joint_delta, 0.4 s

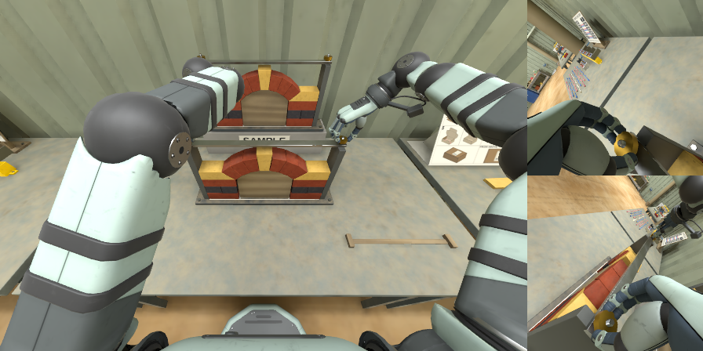R joints 135 28 23 59 -14 -83 -80, 562 -236 289, 0 0 -100, -3 100 0, 22, tips 13 21 104, 20 54 104, 5 55 105, -9 34 54. L joints 137 -16 6 60 74 -60 29, 563 227 289, 0 0 -100, -11 -99 0, 21, tips 13 -22 104, 20 -57 105, 5 -55 104, -8 -34 54. Torso joints 721. Base. Head 0 48. Camera 134 -2 603, 67 0 -74, 0 -100 0

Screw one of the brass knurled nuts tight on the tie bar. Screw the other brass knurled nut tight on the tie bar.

R596508443638571678600485t500514497i499497499m500493498r500500497 L596606631670400686473485t501485496i499508498m500507497r500500497 B500500500
